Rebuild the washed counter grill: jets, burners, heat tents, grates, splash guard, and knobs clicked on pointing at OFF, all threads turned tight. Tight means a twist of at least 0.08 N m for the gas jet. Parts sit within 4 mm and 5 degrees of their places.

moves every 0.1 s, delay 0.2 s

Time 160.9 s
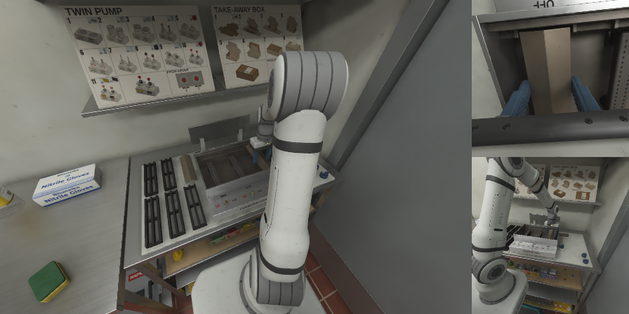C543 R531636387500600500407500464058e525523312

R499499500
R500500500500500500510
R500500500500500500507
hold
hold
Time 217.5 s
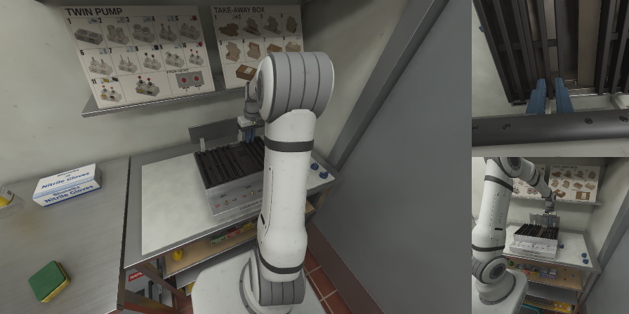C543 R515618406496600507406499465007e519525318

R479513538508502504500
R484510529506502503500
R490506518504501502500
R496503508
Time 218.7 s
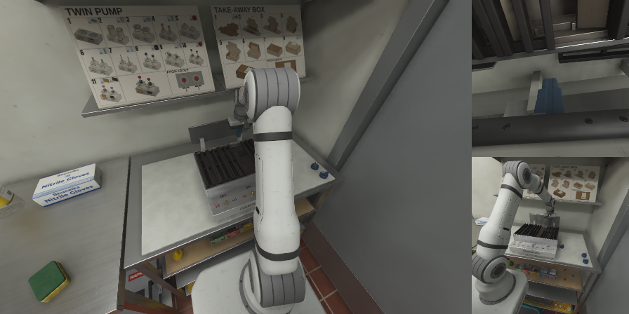C543 R505631425493598518405499468000e516534332

R500539499488500495500
R498537500490500496500
R497533500493500497500
R497526499
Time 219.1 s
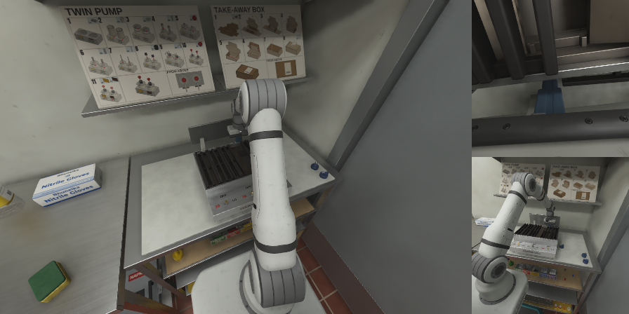C543 R505647424498600502405499468000e514543342

R497520499
R495512498
R492504496
R487500494
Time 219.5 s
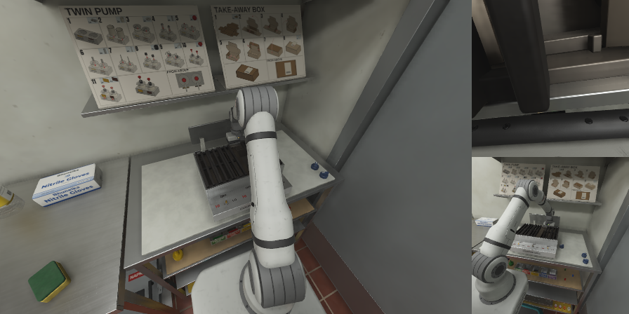C543 R503656424500600499405500468000e512548347

R483499492
R476499490
R471499488
R470499488
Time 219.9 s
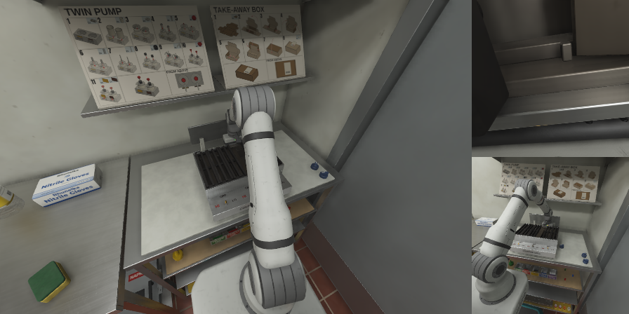C543 R497656422500600500405500468000e509547345

R469499487
R469499487
R469499487
R471499488
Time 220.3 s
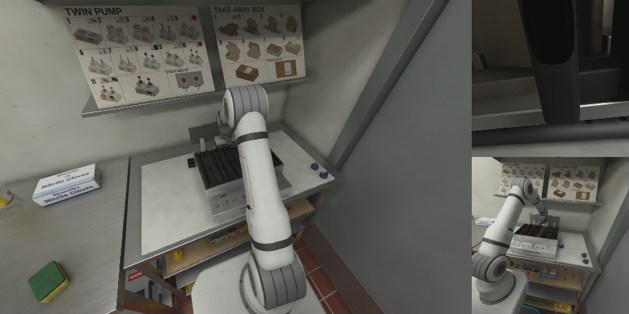C543 R486656417500600500405500468000e504546343

R473500488
R476500490
R480500491
R487500494
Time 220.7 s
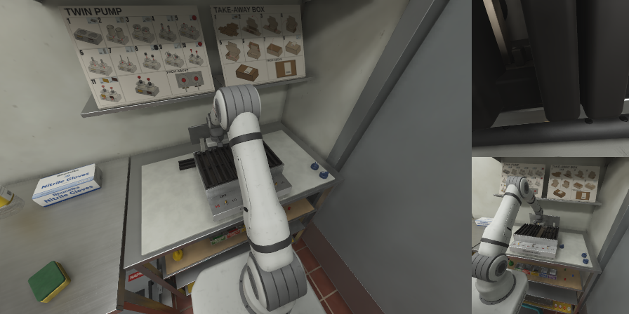C543 R477656414501600500405501468000e499545341

hold
hold
hold
R500490500
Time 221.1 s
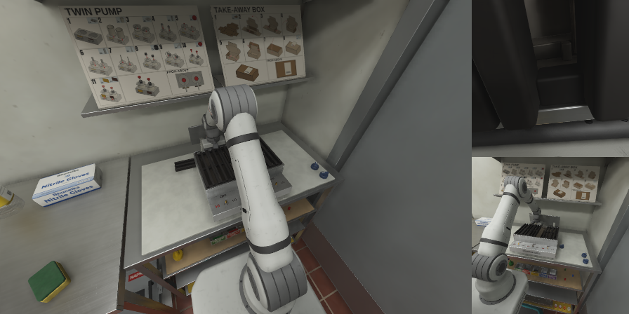C543 R474656412500600500405500468000e498545340

R500481500
R497475499502497501500
R492477498504493502513
R482481496507488503500
R474484495510484503500
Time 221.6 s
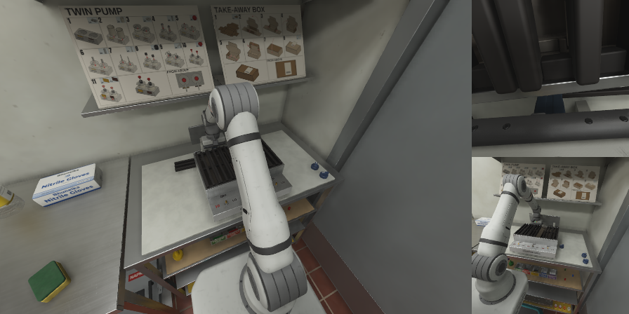C543 R473649412499600501406500466000e499541336

R467486493511479502500
R463488492511475501500
R462490490509472498500
R464493488507470496500
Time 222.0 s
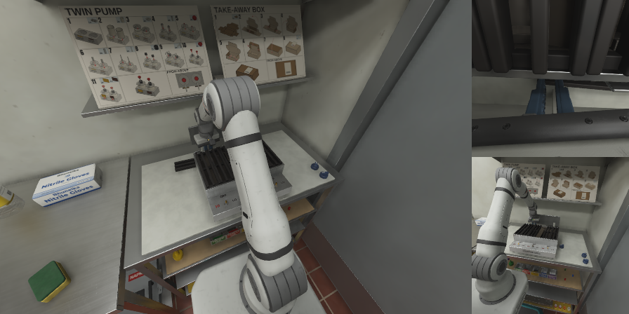C543 R462643410494599514417503444013e496536329

R469496485504468494500
R474500484502467493500
R478504484499466492500
R481506486497465491500
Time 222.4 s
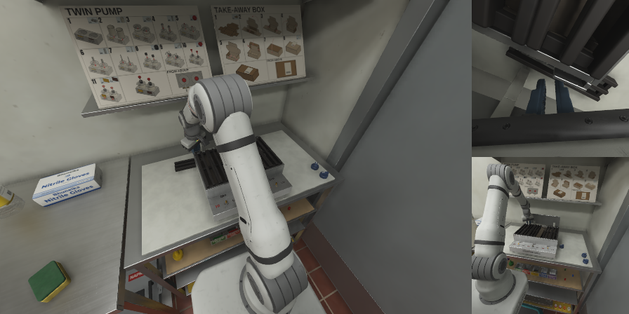C543 R449640405493598519448513416013e491535325

R485508490494465491500
R489508493492466493500
R492507496492470495500
R494506499493474496500
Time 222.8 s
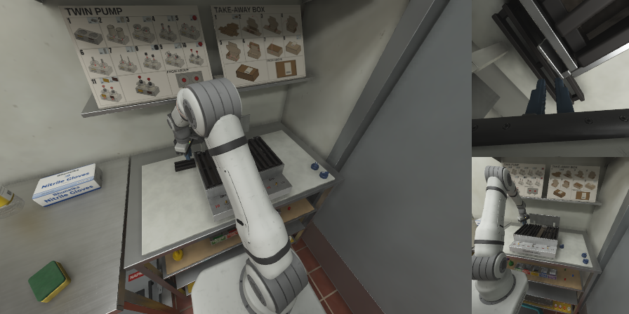C543 R442643401497599512495511401013e486539327

R496504501494480498500
R498503502495486499500
R500501502497493499500
hold
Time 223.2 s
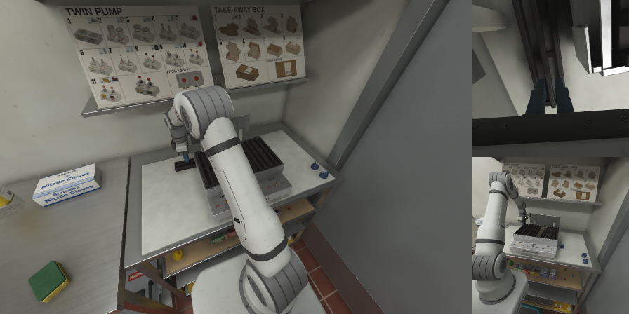C543 R439645400499600501528501404013e484543331

hold
hold
R501506502
R501513504500501501500
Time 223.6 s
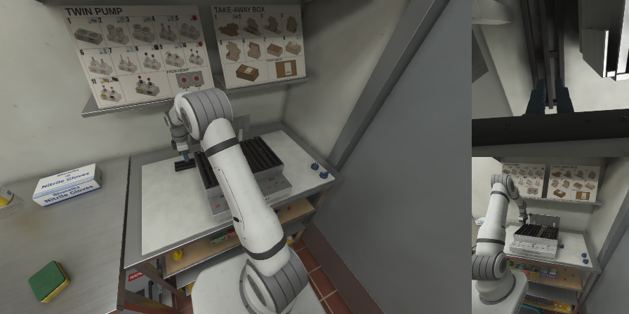C543 R439645401500600499532499405013e483544332

R501519503
R501519501500501500500
R501516499
R500512500
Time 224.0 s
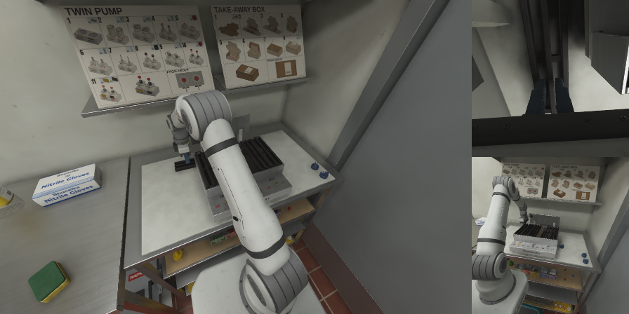C543 R440651402500600499531499405013e482546334

R500507500
R500504500500500500487
R500501500
hold
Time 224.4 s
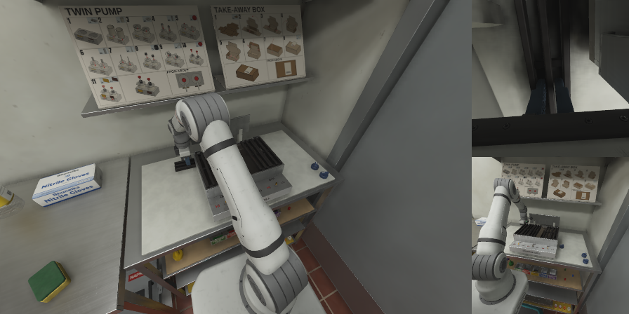C543 R440655402500600499531499405013e481548335

hold
R500498500
R498492500501501501500
R494484499502501502500
R484477497505502504500
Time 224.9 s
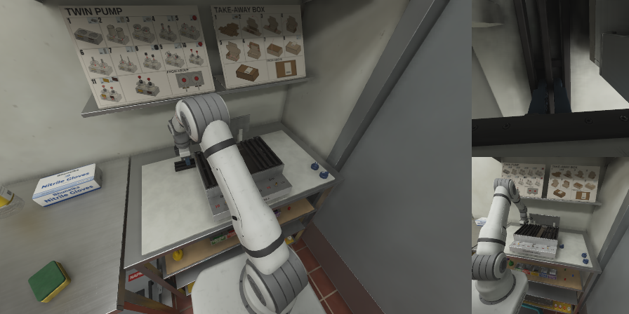C543 R440655402500600499531499405009e482548335

R473474495507504505500
R460476492510507507500
R454477490511510508500
R456476485511512508500
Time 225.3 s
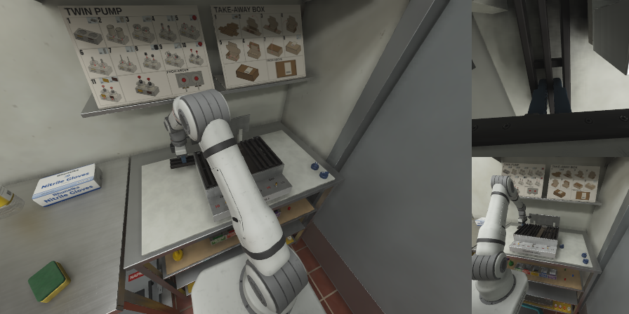C543 R432648401494600506526508404009e481543329

R464474482508514506500
R476469480506516503500
R487465479503518500500
R501460480500520498500
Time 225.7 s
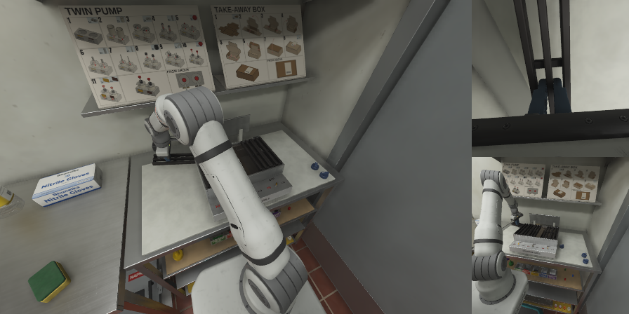C543 R415639395486597521507522403009e478539320

R513459482497521496500
R526463487496521495500
R536469491495520495500
R548477495495519497500
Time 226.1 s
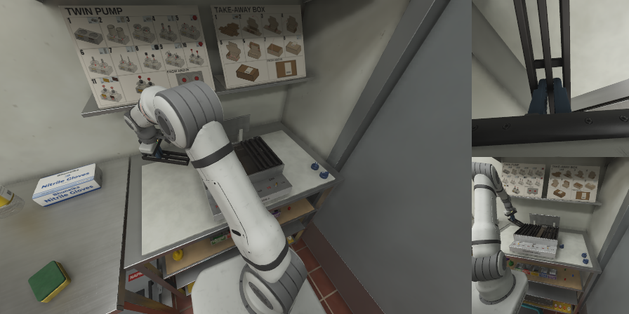C543 R416625388496597523480521404009e481533313

R556483499495519499500
R561490502495518500500
R561493504495518500500
R562497504495518501500
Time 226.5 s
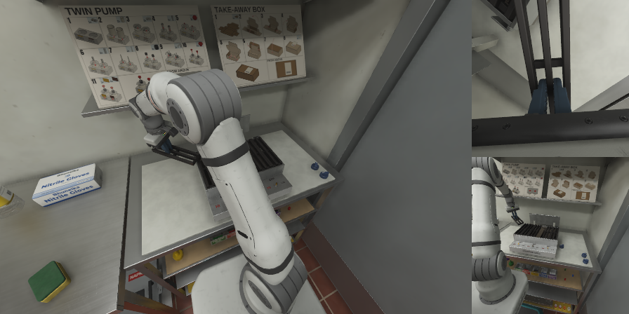C543 R435617386503599516456516412009e491527310

R562498505495518501500
R562499505495517501500
R561499506495517501500
R561500506496517501500
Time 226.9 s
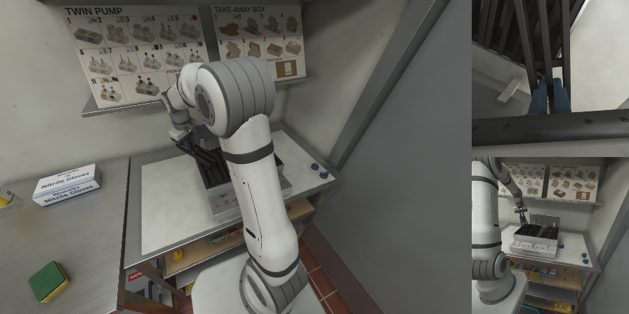C543 R459617387503600509435509425009e502523308

R561501506496517501500
R559503506496517501500
R557504507496517501500
R551504506497515501500
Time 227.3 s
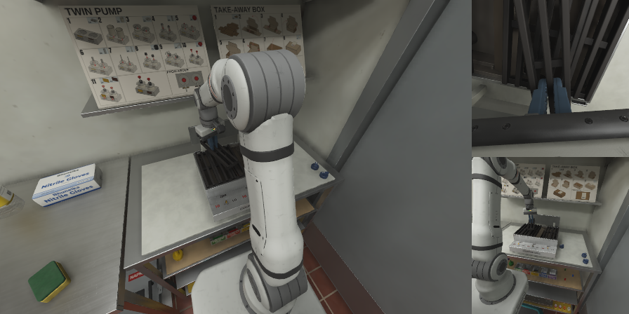C543 R483618389502600504419503442009e510522308

R544505505498512500500
R532505503499509500500
R523503503499507500500
R512500501
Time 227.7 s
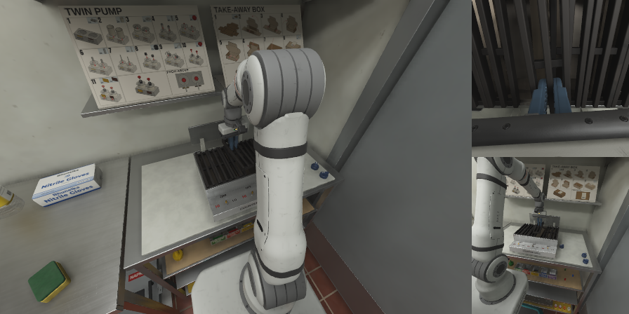C543 R502621391500600500409500459009e516522309

hold
hold
hold
hold
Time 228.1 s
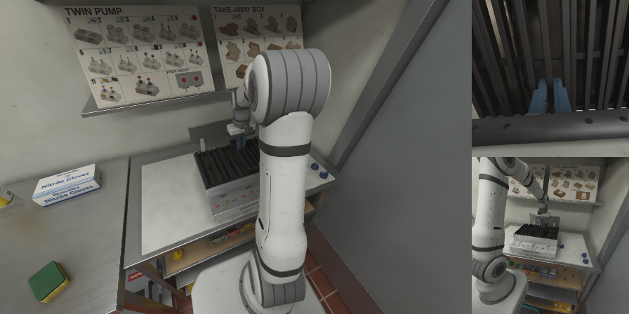C543 R506622392500600500407500463009e517522309

R500505500
R500512499
R500515499
R500512499
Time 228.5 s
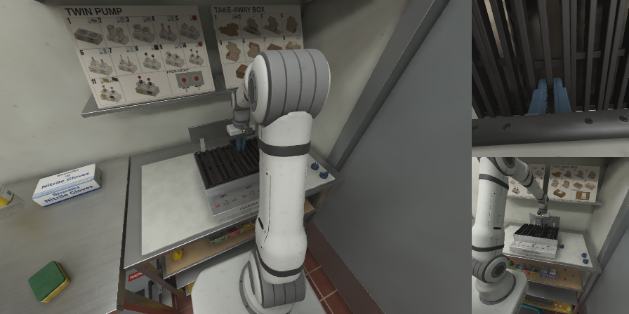C543 R506624392500600501407500463009e517522311

R500506499
R500501499
hold
hold
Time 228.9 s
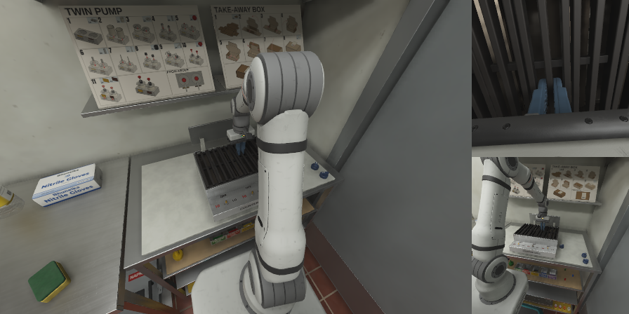C543 R506628392500600500407500463009e516523312

R500500499500500500510
R500500499500501500504
R500495500
R500485500500500500500
R500475500
R499469499500499499500
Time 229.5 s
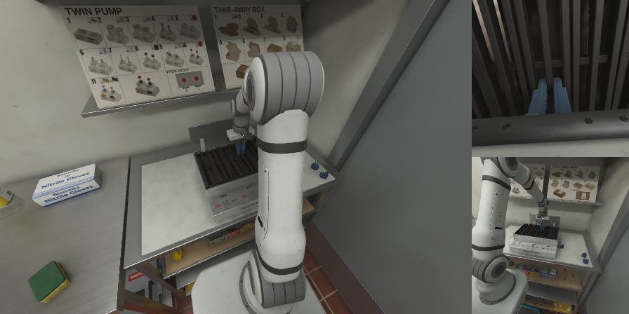C543 R506627392500600500407500463009e517523312

R494473500502496496500
R486480502503491492500
R479488503505486487509
R473493505506482483500
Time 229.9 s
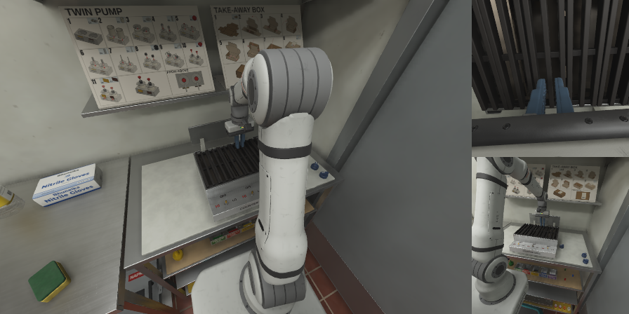C543 R504617392504600503409505458013e515521307

R468497506506480480500
R465500506505479479500
R465501506503478477500
R465502506502478476500
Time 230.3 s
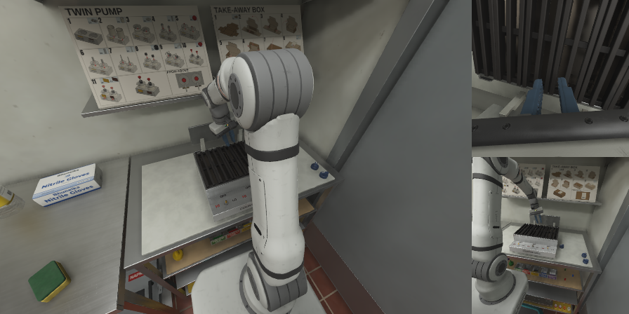C543 R492615395528595514428530437022e507522308

R465503507501479475500
R464504507499481475500
R464503506497482474500
R464503506496483474500
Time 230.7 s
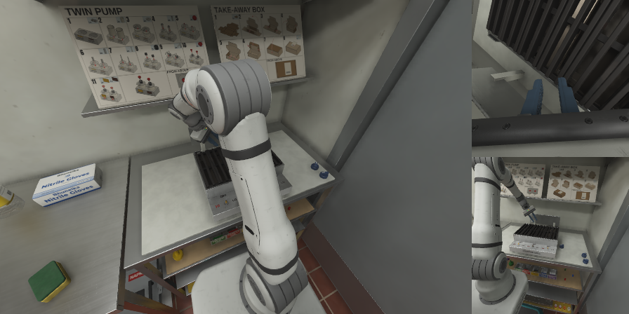C543 R478616398552581526463549421022e494528313

R463503507494484473500
R463503509492486473500
R462502511490487473500
R463501512489489472500
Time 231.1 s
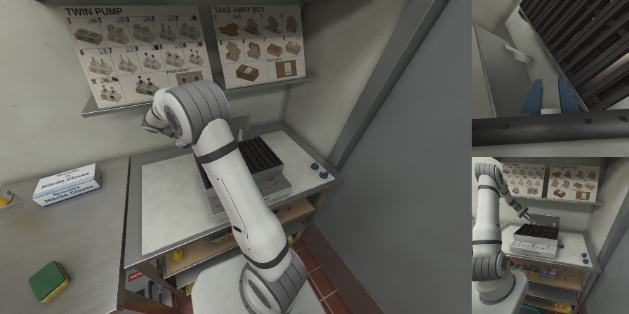C543 R463617401572561534501548412022e477539321

R464500514487490472500
R466501518486492473500
R471500520486494475500
R477500521487496478500
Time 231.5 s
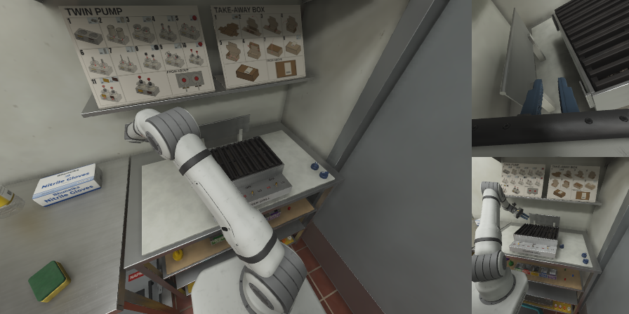C543 R449617407585537536528525407022e461558328

R484499519490497482500
R490499516492498486500
R496499511495499491500
hold
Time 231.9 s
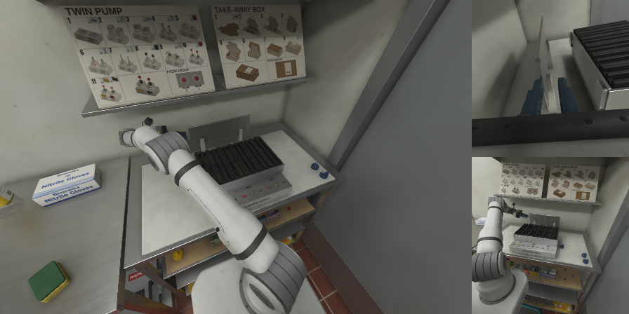C543 R441617415591520536536502407022e453577334

R500499502
hold
hold
R507500503501500501500
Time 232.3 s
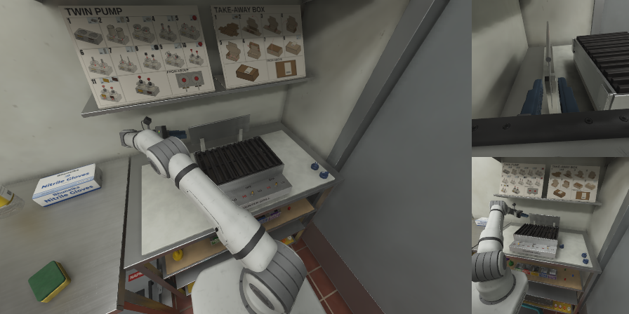C543 R441617417592518535536499407022e452580336

R515499506502500501500
R522499509502500501500
R523499510
R523500510
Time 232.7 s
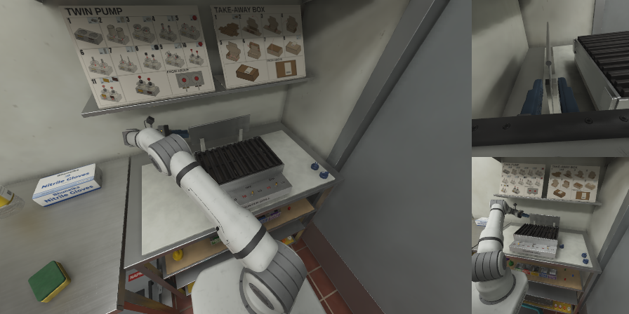C543 R446617419592518536536501407022e454576336

R523499509
R524500509
R522499509
R519500508
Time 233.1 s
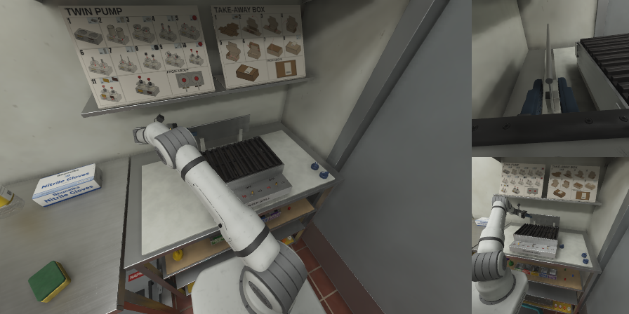C543 R455617422592518536536501407022e459571338

R514500506
R508500503
hold
hold
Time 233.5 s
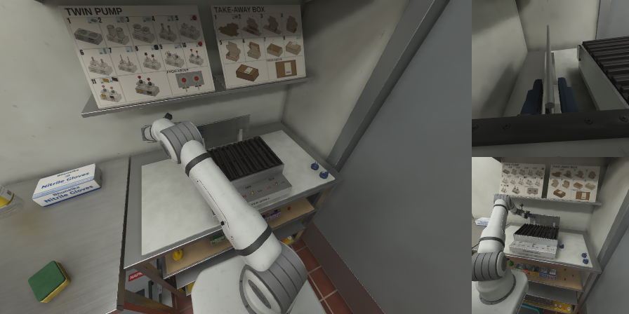C543 R461617425592518536536501407022e463569339

R500499500500500500478
hold
hold
hold
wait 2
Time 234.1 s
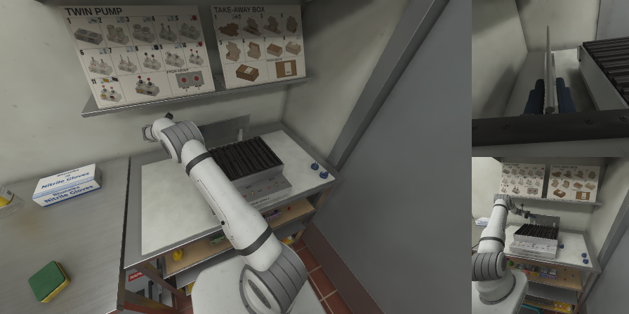C543 R461617425592518536536501407007e463569339

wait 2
R500499500
R500492500
R500483500
R501473499
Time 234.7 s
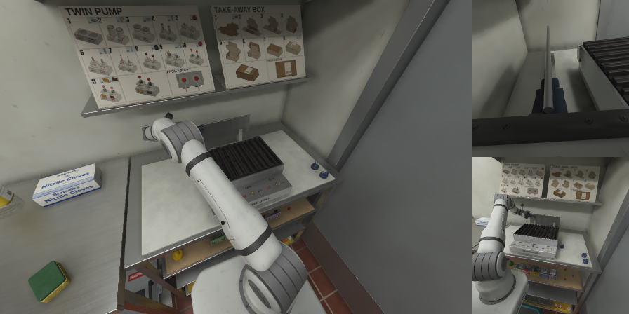C543 R461616425592518536536501407002e463568339

R501470497
R504478491502500497500
R507487482502500495500
R513493470
